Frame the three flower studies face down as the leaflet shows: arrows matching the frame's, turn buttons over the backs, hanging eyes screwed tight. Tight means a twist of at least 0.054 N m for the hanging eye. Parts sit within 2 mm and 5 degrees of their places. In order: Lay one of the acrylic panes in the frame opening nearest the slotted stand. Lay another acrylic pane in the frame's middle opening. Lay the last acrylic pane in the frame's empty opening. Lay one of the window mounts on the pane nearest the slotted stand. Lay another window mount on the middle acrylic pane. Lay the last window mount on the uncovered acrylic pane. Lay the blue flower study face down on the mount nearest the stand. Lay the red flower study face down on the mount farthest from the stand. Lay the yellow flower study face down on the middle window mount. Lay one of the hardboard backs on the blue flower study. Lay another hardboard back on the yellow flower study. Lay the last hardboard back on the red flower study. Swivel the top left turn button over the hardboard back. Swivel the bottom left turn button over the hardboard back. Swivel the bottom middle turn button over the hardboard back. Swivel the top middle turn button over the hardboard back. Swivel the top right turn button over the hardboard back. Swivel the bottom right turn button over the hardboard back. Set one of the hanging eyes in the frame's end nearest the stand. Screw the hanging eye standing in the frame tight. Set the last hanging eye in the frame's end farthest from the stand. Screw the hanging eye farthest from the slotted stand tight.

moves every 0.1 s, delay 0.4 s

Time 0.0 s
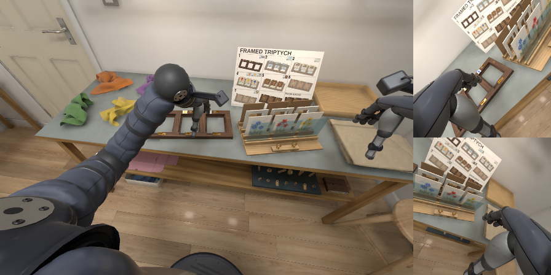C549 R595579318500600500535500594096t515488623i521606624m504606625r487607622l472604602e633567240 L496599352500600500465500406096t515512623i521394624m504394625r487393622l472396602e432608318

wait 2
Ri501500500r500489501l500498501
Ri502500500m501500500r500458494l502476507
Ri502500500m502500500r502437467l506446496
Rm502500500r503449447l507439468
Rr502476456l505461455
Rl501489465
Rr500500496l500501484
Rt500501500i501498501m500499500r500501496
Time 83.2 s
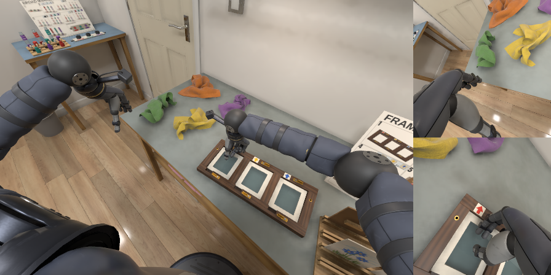C549 R524646352478593470555537575019t515530624i524564625m506564625r490540566l478539559e578579292 L431600358501599484506484401096t515512623i521394624m504394625r487393622l472396602e376577289

R533483460502456503500
R533484460502456503500e548487462
R534484460502456503500e543486460
R534484460502455503500
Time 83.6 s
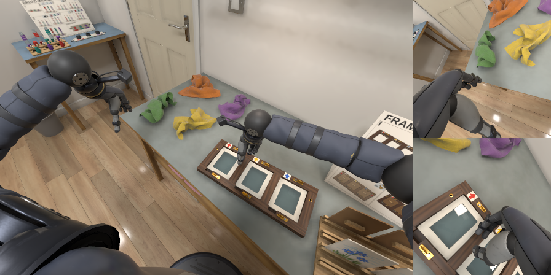C549 R533638342486593466530536588020t515530624i524564626m506564625r490540566l478539559e595573286 L431600358501599484506484401096t515512623i521394624m504394625r487393622l472396602e376577289

R534484459501455503500
R534484459501455503500
R534484459500455503500
R535484459500455503500
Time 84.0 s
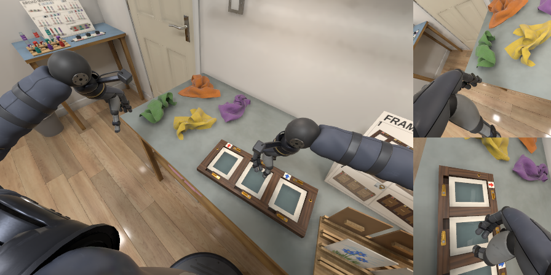C549 R549631323508594468462533586020t515530624i524564626m506564625r490540566l478539559e616568270 L431600358501599484506484401096t515512623i521394624m504394625r487393622l472396602e376577289

R535484460499456503500
R535485459498456503500e512490468
R535485459497455502500
R535486459497455502500
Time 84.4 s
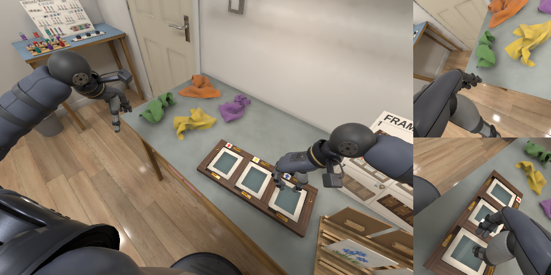C549 R564624305522595480415529545020t515530624i524564626m506564625r490540566l478539559e629565252 L431600358501599484506484401096t515512623i521394624m504394625r487393622l472396602e376577290

R536487459496455502500
R536489459496455501500
R536493460496457500500
R536500460496459500500
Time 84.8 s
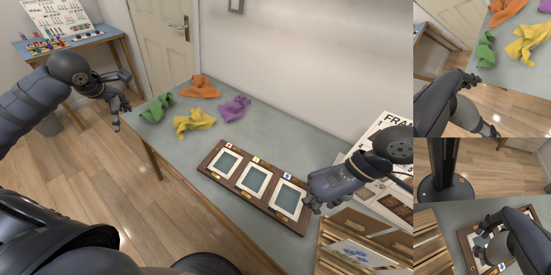C549 R579617288527596495405526483020t515530624i524564626m506564625r490540566l478539559e634561236 L431600358501599484506484401096t515512623i521394624m504394625r487393622l472396602e376577290

R531504466496469500500
R521506476497485500500
R512505487499495499500
R505503495
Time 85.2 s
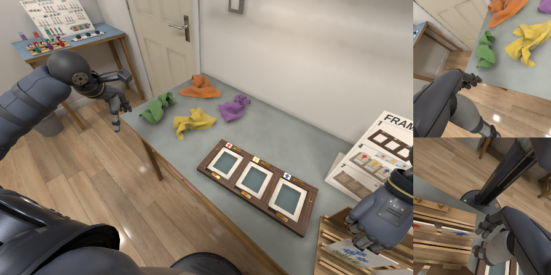C549 R594613271524597508434523428020t515530624i524564626m506564625r490540566l478539559e637559223 L431600358501599484506484401096t515512623i521394624m504394625r487393622l472396602e376577290

hold
hold
hold
R501508501t501502500i500498500m500499500
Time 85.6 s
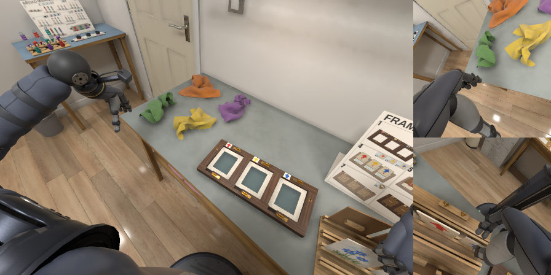C549 R602615263522597511451521416020t515530624i524564626m506564625r490540566l478539559e637559213 L431600358501599485506484401096t515512623i521394624m504394625r487393622l472396602e376577290

R500515502499501501500t501507499i500496499m500497499r500500499l501500499
R500516502t500502500i500498500m500499500r499500500l501500500e500500505
R500513501t500506499i500497499m500497499r500500499l500500499
R500507500t500502500i500496500m500496500r500500501l500500501
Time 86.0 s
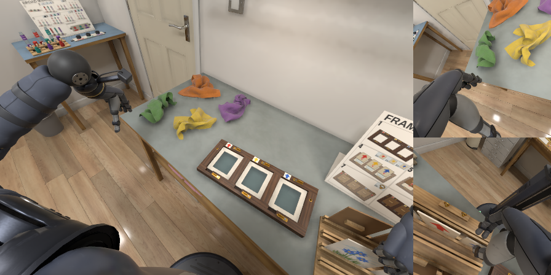C549 R602616262523597511451521415020t515530624i524564626m506564625r490540566l478539559e637559212 L431600358501599484506484401096t515512623i521394624m504394625r487393622l472396602e376577290

Ri500495500
Rt500502501m500496501
Ri500495500m500496500
Rt500503500i500495500m500495500
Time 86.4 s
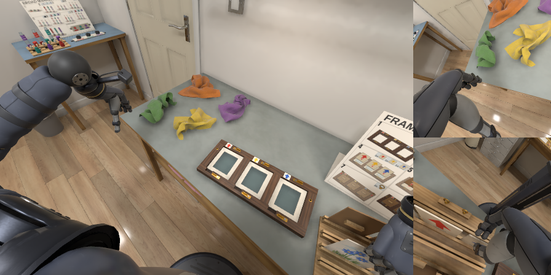C549 R602622263522597510450520416011t515535624i524560625m506562625r490540565l479539559e637560214 L431600358501599484506484401096t515512623i521394624m504394625r487393622l472396602e376577289

Rt500505500i500495500m500495500
Rt500502500i500499500m500495500
Rt500503499i499498499m500499499r500500499
Rt501509497i499496498m500498498r500500498l500500498
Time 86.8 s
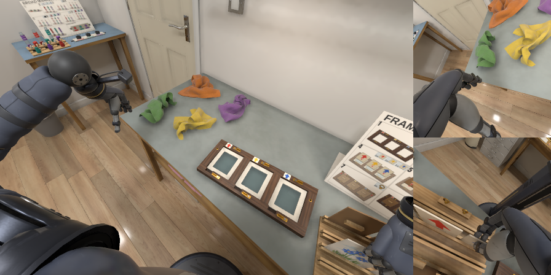C549 R602622263522597510450520416004t515537624i524555625m506556625r490540567l479539560e637560214 L431600358501599484506484401096t515512623i521394624m504394625r487393622l472396602e376577289

Rt501515494i498493497m499496496r500500497l501500497
Rm499494497r500500497
Rt501514495i498493497r500500497l501501497
Ri499492497r500500497
Rr500500497l500500498
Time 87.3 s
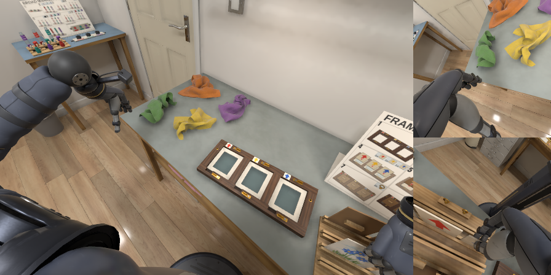C549 R602622263522597510450520416000t515538625i524553625m506554625r490540565l479539559e637560214 L431600358501599484506484401096t515512623i521394624m504394625r487393622l472396602e376577289

Rr500500497l500500498
hold
R500499500r500501497l500501498
R500493500
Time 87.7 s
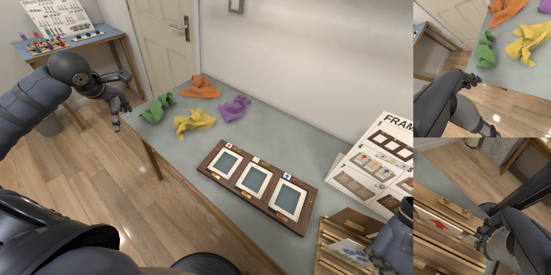C549 R602622263522597510450520416000t515539624i523552625m506554625r490540562l479540556e637560214 L431600358501599484506484401096t515512623i521394624m504394625r487393622l472396602e376577289

R500485500
R500478500r500501498l500501498
R498474500
R488478500
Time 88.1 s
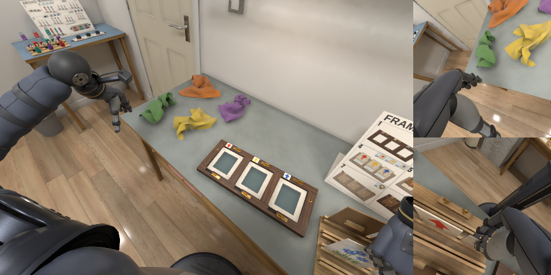C549 R602622263522597510450520416000t515539624i524552625m506553625r490540559l479540553e637560214 L431600358501599484506484401096t515512623i521394624m504394625r487393622l472396602e376577289

R475485503t502514495m500494497r499502499
R461491514
R452494526500501500500
R454496530500506500500e492500556
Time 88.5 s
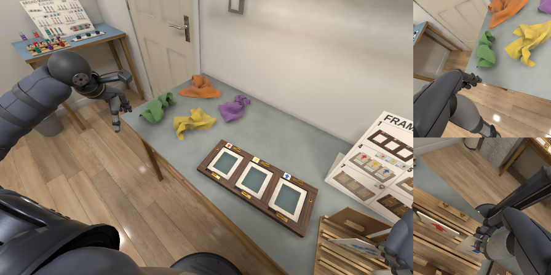C549 R601613263522597510450520416000t515539624i524552625m506554625r490542556l478542551e637558213 L431600358501599484506484401096t515512623i521394624m504394625r487393622l472396602e376577290

R461498529501514500500e490497545
R475500525502526499500
R487502522502536499500
R494504522503542499500
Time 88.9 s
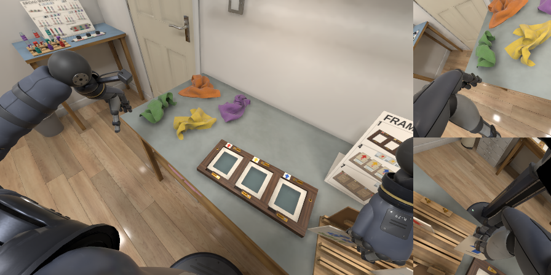C549 R584609270522597510449520416000t515540624i524552625m506554625r490543556l478542551e636558228 L431600358501599485506485401096t515512623i521394624m504394625r487393622l472396602e376577290

R497505522504544499500
R498504522504545498500
R499504521503546498500e504497487
R499504521503546498500e503496489
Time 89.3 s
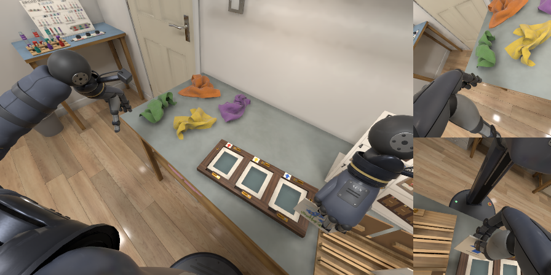C549 R575609281527596501420523444000t515540624i524552625m506554625r490543556l478542551e633558241 L431600358501599485506484401096t515512623i521394624m504394625r487393622l472396602e376577290

R499504521503545498500e502497492
R499505522503545498500
R500505522502545497500
R500504521501545497500
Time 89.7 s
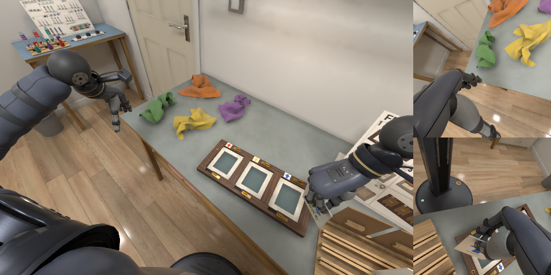C549 R573610289526596487404527506000t515540624i524552625m506554625r490543556l478542551e634558237 L431600358501599484506484401096t515512623i521394624m504394625r487393622l472396602e376577290

R499504521500545497500
R499504521499545497500
R500504521499546497500e494495519
R500504520499546497500
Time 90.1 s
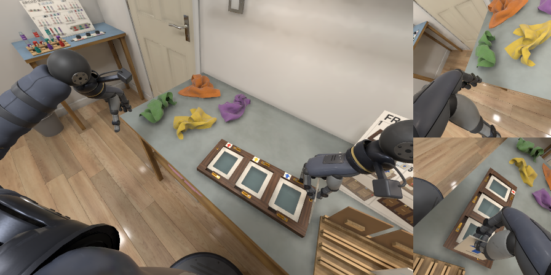C549 R572612298517595474430530564000t515540624i524552625m506554625r490543556l478542551e635557236 L431600358501599484506484401096t515512623i521394624m504394625r487393622l472396602e376577290

R499504519498545497500
R499504519498545497500
R499504519499543496500
R499503515499534497500
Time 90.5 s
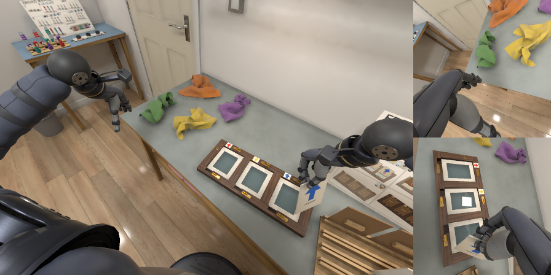C549 R571614306503594467478533592000t515540624i524552625m506554625r490543556l478542551e633556242 L431599358501599485506485401096t515512623i521394624m504394625r487393622l472396602e376577290

R499502509499523498500t503514495i497493497m500493496
R500500504500511499500
R500500501
R500500500500500500500
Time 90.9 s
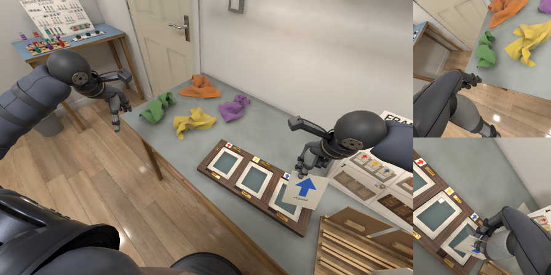C549 R570616315483594469546535582000t515540624i524552625m506554625r490543556l478542551e628557253 L431600358501599485506484401096t515512623i521394624m504394625r487393622l472396602e376577290

hold
R499501499499500500500
R495505496498502502500
R491510494496503504500
